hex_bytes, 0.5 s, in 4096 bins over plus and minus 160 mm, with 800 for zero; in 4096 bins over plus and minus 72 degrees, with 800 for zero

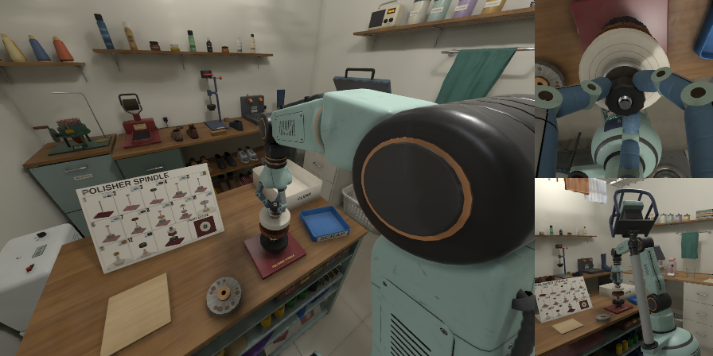R 24 383 435, 0 100 0, 99 0 -15, 28, tips 0 -21 145, 22 5 145, -15 18 145. Base. Camera 613, 0 54 84, 100 0 0

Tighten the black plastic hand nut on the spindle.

7FB805803800800800BC97F360F912A998949B663C9EF9B9800800800
